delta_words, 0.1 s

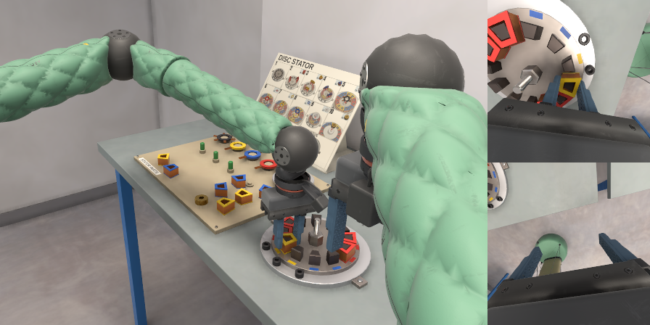R 151 314 382, 0 100 0, 57 0 -82, 110. L 100 541 745, 0 100 0, -94 0 -34, 31. Camera 1437, 1 44 90, 100 -2 0

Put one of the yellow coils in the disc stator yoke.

R right 0 tipaway 0 L down 6 near 1 tipaway 0 close 31
